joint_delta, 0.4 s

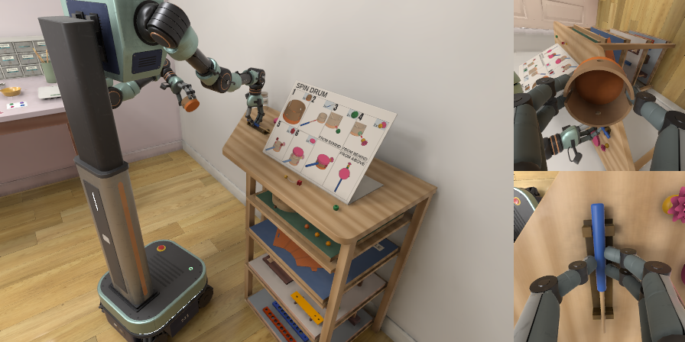R joints 44 -8 41 -6 -86 24, 625 -155 933, 0 0 -100, 95 -31 0, 7, tips 0 -11 146, 12 13 147, -12 13 147. L joints 0 3 109 63 -105 -78, 384 52 1053, -12 -84 -53, 7 52 -85, 63, tips 0 41 145, 12 -40 147, -12 -40 147. Torso joints 879. Base. Camera -586 -1039 1544, 70 50 -52, 59 -81 3

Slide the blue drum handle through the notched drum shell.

R500500506500494500493t500530481i500476487m500476487 L500500500500500500485t500479496i500516498m500516498 B500500500
